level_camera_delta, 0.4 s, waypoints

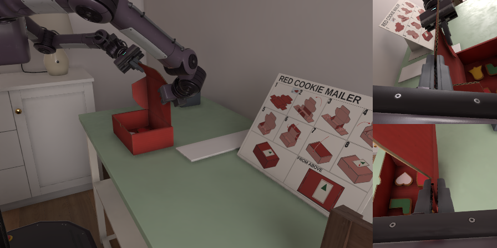R -71 314 1022, -42 53 73, 86 -1 51, 7. L -169 226 1158, 63 25 -74, -70 59 -40, 2. Base. Camera 475, 0 37 93, 100 0 0

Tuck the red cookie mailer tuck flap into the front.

R500500500500501501493 L491514495530500448498
